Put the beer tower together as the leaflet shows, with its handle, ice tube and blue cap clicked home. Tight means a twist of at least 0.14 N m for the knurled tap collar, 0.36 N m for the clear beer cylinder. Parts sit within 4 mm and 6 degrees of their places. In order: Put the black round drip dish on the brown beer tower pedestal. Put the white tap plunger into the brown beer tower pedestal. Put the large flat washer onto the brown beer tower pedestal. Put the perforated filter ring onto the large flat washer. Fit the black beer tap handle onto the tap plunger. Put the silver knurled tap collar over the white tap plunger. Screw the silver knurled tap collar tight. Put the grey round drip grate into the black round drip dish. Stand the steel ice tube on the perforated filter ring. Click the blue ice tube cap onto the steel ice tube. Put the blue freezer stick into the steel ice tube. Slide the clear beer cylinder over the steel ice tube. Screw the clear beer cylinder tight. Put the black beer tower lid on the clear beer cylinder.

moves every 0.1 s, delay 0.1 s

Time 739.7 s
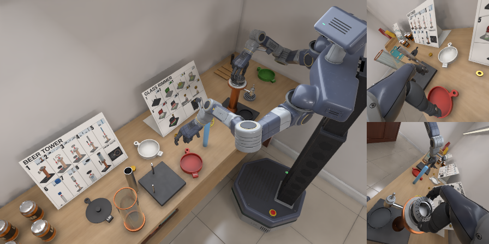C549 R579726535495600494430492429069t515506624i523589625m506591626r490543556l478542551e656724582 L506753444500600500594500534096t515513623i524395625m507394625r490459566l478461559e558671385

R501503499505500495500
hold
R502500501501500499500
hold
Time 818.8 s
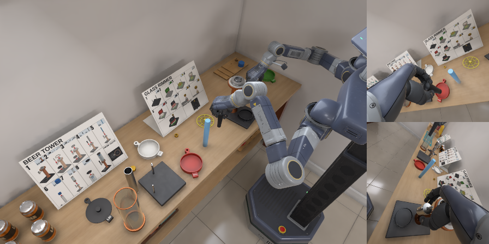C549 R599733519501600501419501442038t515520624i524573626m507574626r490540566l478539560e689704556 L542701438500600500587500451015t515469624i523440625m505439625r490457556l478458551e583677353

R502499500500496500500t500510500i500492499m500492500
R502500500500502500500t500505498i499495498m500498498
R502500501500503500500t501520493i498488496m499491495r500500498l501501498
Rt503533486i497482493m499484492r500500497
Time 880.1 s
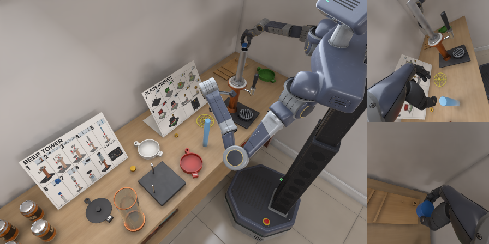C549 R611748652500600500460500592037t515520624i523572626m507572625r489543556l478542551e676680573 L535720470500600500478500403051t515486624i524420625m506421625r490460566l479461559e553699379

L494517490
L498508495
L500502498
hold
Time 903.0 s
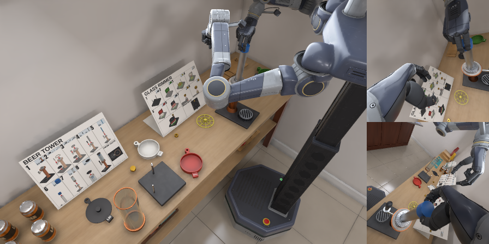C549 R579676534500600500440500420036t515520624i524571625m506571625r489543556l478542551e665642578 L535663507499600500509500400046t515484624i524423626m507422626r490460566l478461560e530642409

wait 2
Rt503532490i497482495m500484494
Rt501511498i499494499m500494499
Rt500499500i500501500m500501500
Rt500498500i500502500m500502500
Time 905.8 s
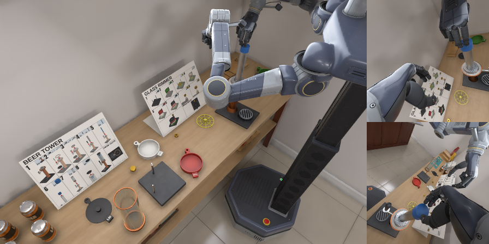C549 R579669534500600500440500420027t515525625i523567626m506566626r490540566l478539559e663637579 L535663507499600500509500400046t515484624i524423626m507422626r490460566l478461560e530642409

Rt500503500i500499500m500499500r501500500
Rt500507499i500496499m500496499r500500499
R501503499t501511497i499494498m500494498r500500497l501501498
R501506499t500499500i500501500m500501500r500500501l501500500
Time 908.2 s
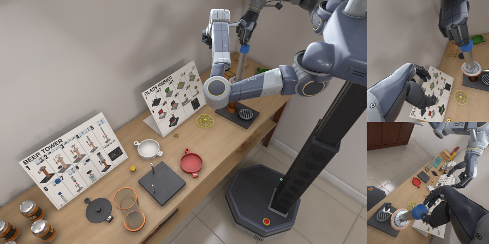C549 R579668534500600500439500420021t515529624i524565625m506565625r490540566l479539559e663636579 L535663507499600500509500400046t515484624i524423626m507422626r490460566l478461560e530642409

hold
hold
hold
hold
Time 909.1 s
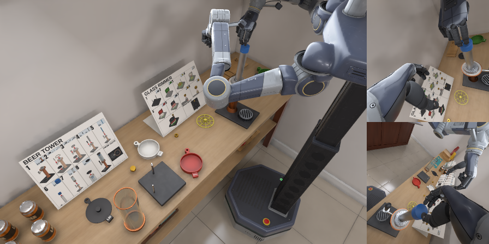C549 R579668534500600500439500420020t515529624i524565625m506565625r490540566l479539559e663636579 L535663507499600500509500400087t515505624i524399622m506407624r490458584l480462568e530642409

Lt500523484i498479487r498420511l489416510
Lm499486491r502448492l492436489
Lt502503496i500497498m499493495l499472483
Lt501501499r501492495l501491491
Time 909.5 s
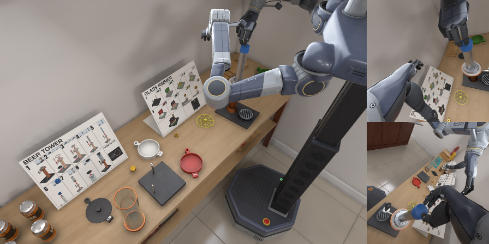C549 R579668534500600500439500420020t515529624i524565625m506565625r490540566l479539559e663636579 L535663507499600500509500400096t514536607i521371607m504373610r487374608l468382591e530642409

R501495499 Lm500498499l501495494
R502486500
R505482505500503500500
R509486514500508500500 Ll500499499
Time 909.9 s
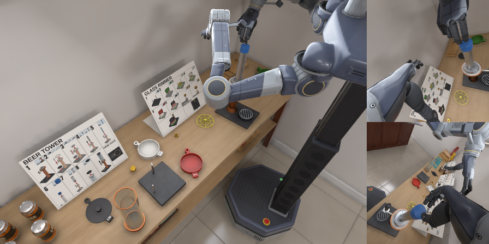C549 R579664535500600500439500421020t515529624i524565625m506565625r490540566l479539559e663635579 L535663507499600500509500400096t515536606i521370607m504370608r487369604l469376584e530642409

R515495526500513500500e528499496
R521506537500516500500e538504492
R523511542500518500500e540509489 L502499499
R523512543500518500500e537510487 Le500498500
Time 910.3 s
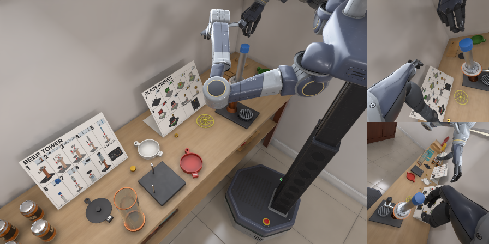C549 R586664548500600500424500435020t515529624i524565625m506565625r490540566l479539559e675635577 L535663506499600500509500400096t515536606i521370607m504370608r487369604l469375583e530642409

R523511543500518500500e532507486
R522510542500519500500e530508485
R522510542501519500500e524506486
R522510542501518500500e521503487
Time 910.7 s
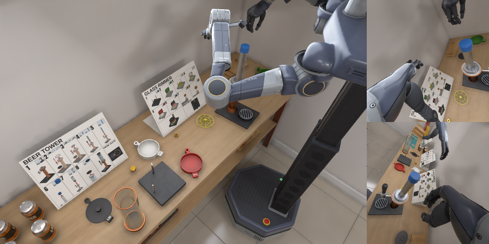C549 R596669568500600499409499460020t515529624i524565625m506565625r490540566l479539559e690639571 L535663507499600500509500400096t515536606i521370607m504370608r487369604l469375583e530642409

R523511543500518500500
R523511544500519500500
R523512543501519500500e512504490
R523512542501518499500e510501492
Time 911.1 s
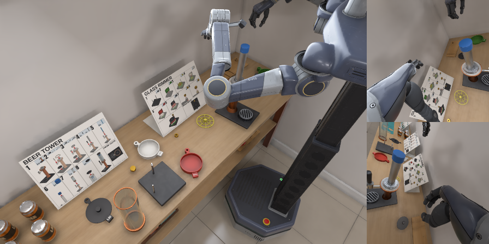C549 R606674587499600499401499487020t515529624i524565625m506565625r490540566l479539559e699642565 L535663507499600500509500400096t515536606i521370607m504370608r487369604l469375583e530642409

R521510540501517499500e506501495
R519509536501515500500e503502497
R515507528501512500500e502502498
R512504520500507500500e500501500
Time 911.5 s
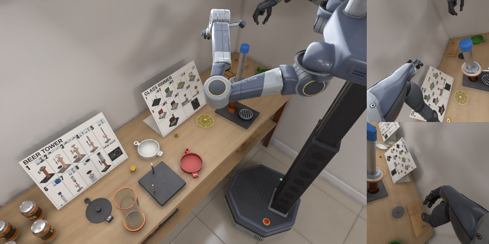C549 R614679605500600500401500511020t515529624i524565625m506565625r490540566l479539559e703643562 L535663507499600500509500400096t515536606i521370607m504370608r487369604l469375583e530642409

R507501511500504500500
hold
hold
hold
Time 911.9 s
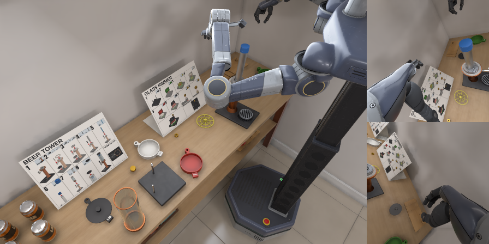C549 R617680610500600500401500517020t515529624i524565625m506565625r490540566l479539559e703643561 L535663507499600500509500400096t515536606i521370607m504370608r487369604l469375583e530642409

R501499498
B501501500
B507506500
B516515501
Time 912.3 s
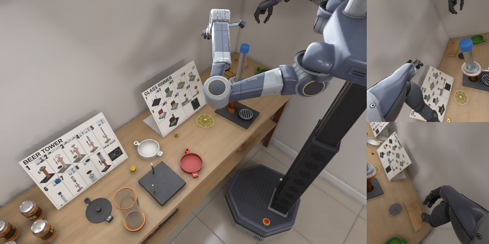C549 R617680610500600500401500517020t515529624i524565625m506565625r490540566l479539559e703643561 L535663507499600500509500400096t515536606i521370607m504370608r487369604l469375583e530642409

B522521501
R492499496 B521519501
B512510500
hold
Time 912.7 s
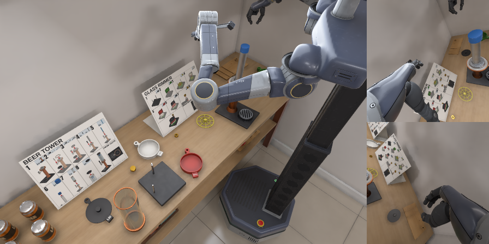C549 R603680606501600500401501516020t515529624i524565625m506565625r490540566l479539559e692643559 L522663503500600500509500400096t515536606i521370607m504370608r487369604l469375583e520642406

L514495502500500501500
hold
L506498501
L495502499
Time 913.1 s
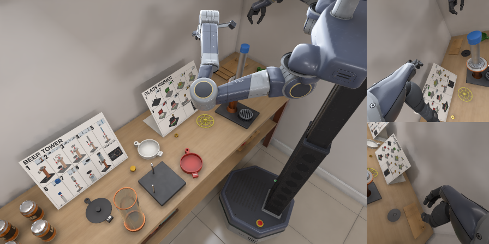C549 R607680607500600500401500517020t515529624i524565625m506565625r490540566l479539559e692643558 L526662504499600500509500400096t515536606i521370607m504370608r487369604l469375583e518642406

hold
hold
hold
hold
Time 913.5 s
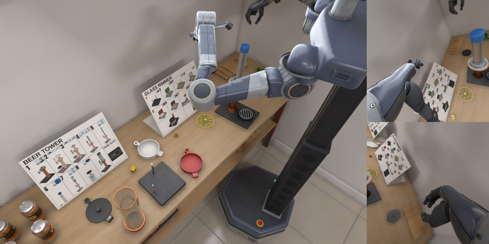C549 R603680607501600500401501516020t515529624i524565625m506565625r490540566l479539559e691643559 L522663504500600500509500400096t515536606i521370607m504370608r487369604l469375583e519642406

R505499499 L501501491500497500500t500498502i500503502m500503502r500502502l501502503
L493506481500493500500t500491508i500511509m500511509r500511509l502509510
L484510471500490500500t500488510i500512510m500512510r500512510l502510511
L479513463500487500500i500511509m500512509r500512509l502510510
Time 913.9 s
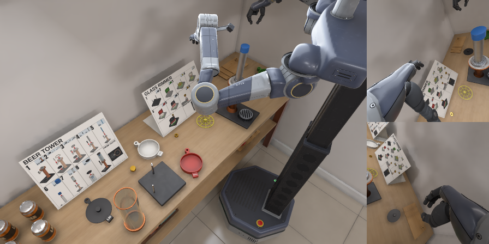C549 R605680607500600500401500517020t515529624i524565625m506565625r490540566l479539559e691643559 L521665499500600500516500401096t515532611i521376612m504375613r487375609l471380589e519643402

L477515457500485500500t500493505i500511507m500511507r500511507e512513461
L477515455500484500500t500495503i500506504m500505504r500505503l500505504e515512459
L478514455500484500500t500496502i500505503m500504503r500504503l500504503e517511462
L479514455500485500500t500496502e520513465
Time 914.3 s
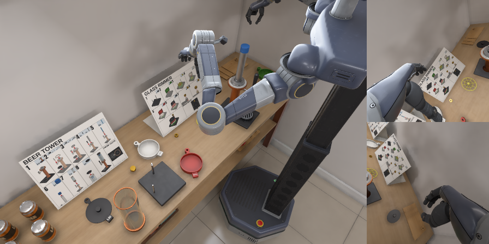C549 R604680607500600500401500517020t515529624i524565625m506565625r490540566l479539559e691643559 L511671480500600500539500408096t515522618i521388620m504387622r487386617l472389597e525649386

L478514455500485500500t500498501i500502501m500502501e522513467
L477515455499484500500t500500499i500504501m500503500e523513470
L477515455499484500500t500501500i500501500m500501500e523511474
L477515455500485500500t500499501i500499500e524511476
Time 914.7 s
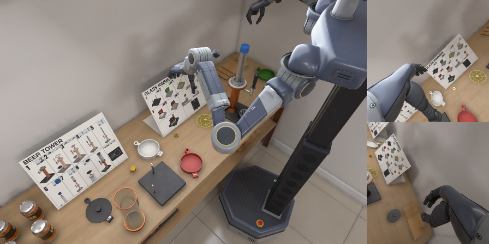C549 R605680607500600500401500517020t515529624i524565625m506565625r490540566l479539559e691643559 L501678461500600500559500420096t515519619i521391622m504390623r487388619l472391599e534655371

L477515455500485500500m500499500e524511479
L477515455500484500500m500499500e523510483
L478515455499484501500e522509485
L478515455499484501500e521509488
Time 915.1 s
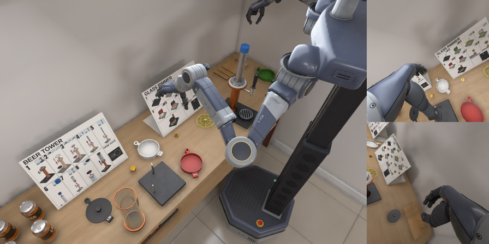C549 R604680607500600500401500517020t515529624i524565625m506565625r490540566l479539559e691643559 L490685441500600501577500436096t515518620i521389622m504389623r487388619l472391599e546660361

L477515456500484500500e519508490
L477516456500484500500e516507493
L478516456500484500500e514507494
L478516456500484500500e512505495
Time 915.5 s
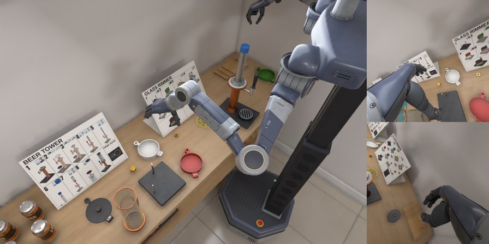C549 R605680607500600500401500517020t515529624i524565625m506565625r490540566l479539559e691643559 L480692422500600500590500457096t515518620i521389622m504389623r487388619l472391599e554664356

L478516455500484500500
L478515455500484501500
L478515456499484501500
L477515456499484500500e500500500
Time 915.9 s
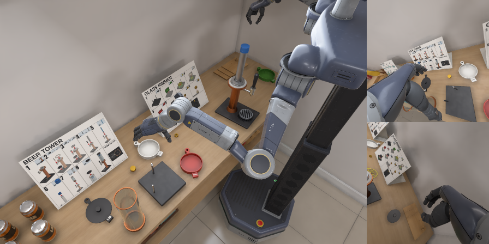C549 R604680607500600500401500517020t515529624i524565625m506565625r490540566l479539559e691643559 L470699402500600501598500480096t515518620i521389622m504389623r487388619l472391599e559667355

L477515456500485500500e498498500
L477515455500485501500e496498501
L477514456500484501500
L478513456499484501500
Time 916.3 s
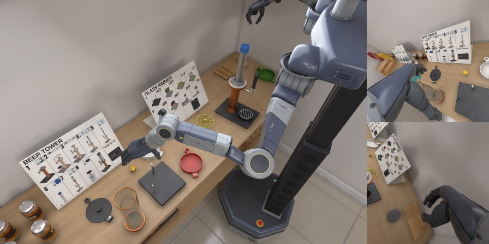C549 R604680607500600500401500517020t515529624i524565625m506565625r490540566l479539559e691643559 L459706383500600501600500504096t515518620i521389622m504389623r487388619l472391599e559667355

L478513456499484501500
L478514456500484500500e484493506
L480515462500486500500e483492507
L483514469499488501500e485494509
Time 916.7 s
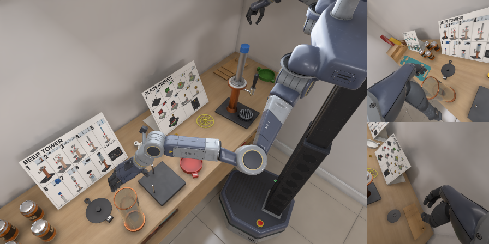C549 R604680607500600500401500517020t515529624i524565625m506565625r490540566l479539559e691643559 L449713364501600501596499528096t515518620i521389622m504389623r487388619l472391599e553665358

L489513479499491501500
L494510487500494501500
L498505494500497501500
hold
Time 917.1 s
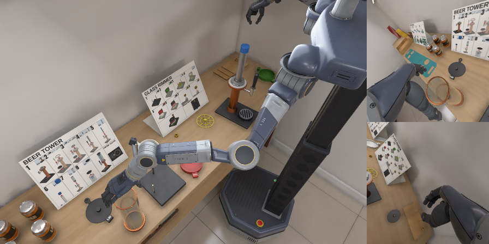C549 R604680607500600500401500517020t515529624i524565625m506565625r490540566l479539559e691643559 L445718355500600501592500539096t515518620i521389622m504389623r487388619l472391599e548663361

hold
L501499500
hold
hold
L499509500
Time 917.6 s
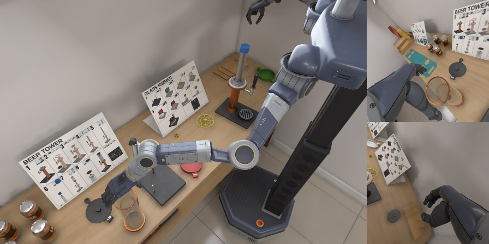C549 R604680607500600500401500517020t515529624i524565625m506565625r490540566l479539559e691643559 L444718355500600500592500539096t515518620i521389622m504389623r487388619l472391599e548663361

L498518501
L499523501
L499523500499500500500
L500520499
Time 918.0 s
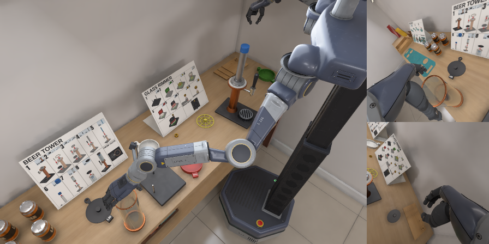C549 R604680607500600500401500517020t515529624i524565625m506565625r490540566l479539559e691643559 L444727355500600500592500539096t515518620i521389622m504389623r487388619l472391599e546665364

L501515500
L502508500
L501502500
hold
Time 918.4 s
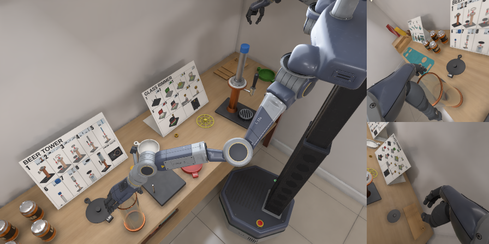C549 R604680607500600500401500517020t515529624i524565625m506565625r490540566l479539559e691643559 L443732355500600499592500539096t515518620i521389622m504389623r487388619l472391599e545667367

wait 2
Lt500494503i500507503m500505503r500506503l500505503
hold
Lm500505502l500504503
Lt500494502i500503501m500506500r500505501l500503502
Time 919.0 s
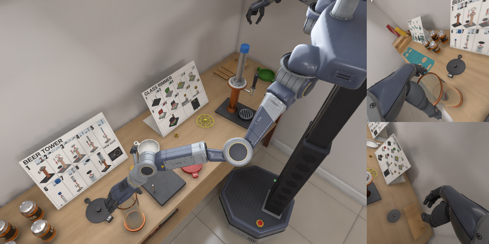C549 R604680607500600500401500517020t515529624i524565625m506565625r490540566l479539559e691643559 L443732355500600499592500539096t515514622i521394624m504392625r487392621l472394601e545667367

Lm500505500r500505500
Li500508501m500505500l500503502
Lt500502500m500506501r500504500l500501500
Li500506500m500505500r500505500
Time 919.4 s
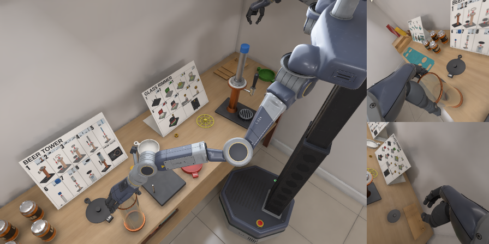C549 R604680607500600500401500517020t515529624i524565625m506565625r490540566l479539559e691643559 L443732355500600499592500539096t515510624i521398625m504398625r487398622l472397603e545667367

Li500504500m500505500r500505500l500503502
Li500499500m500504500r500505500l500505503
Lm500505500r500505500l500505502
Lm500505500r500505500
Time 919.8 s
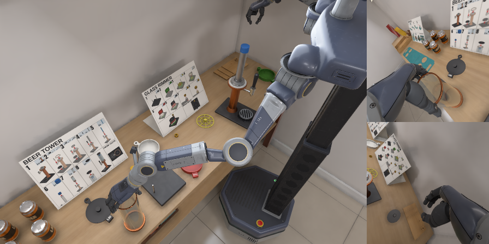C549 R604680607500600500401500517020t515529624i524565625m506565625r490540566l479539559e691643559 L443732355500600499592500539093t515512623i521404625m504404625r487403622l472401605e545667367

Lt500495502i500504501m500501500r500505500l500503501
Lt500480504i500512501m500504500r500503500
Lt501466504i500519501m500508500
Lt501463503i499519500m500512499
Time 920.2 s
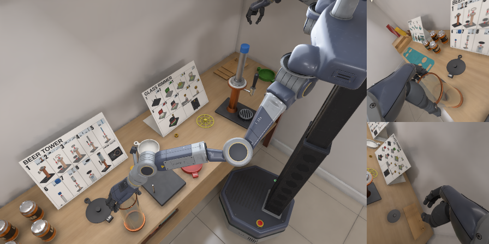C549 R604680607500600500401500517020t515529624i524565625m506565625r490540566l479539559e691643559 L443732355500600499592500539090t515510624i521405626m504405625r488409622l473410609e545667367

Lt501464503i499523500m500516499r500502500l499498500
Lt500465502i499524499m500517498r500506500l499500500
hold
hold
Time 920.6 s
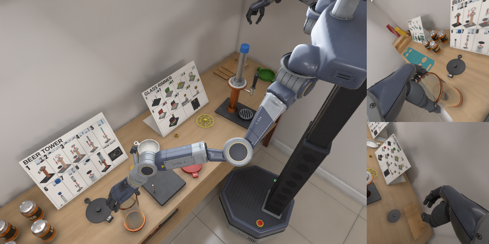C549 R604680607500600500401500517020t515529624i524565625m506565625r490540566l479539559e691643559 L443732355500600499592500539086t516507625i521406626m504406625r487410622l472410609e545667367

L501490499
L502479499
L501469500500501501500e503490488
L504464504500504500500
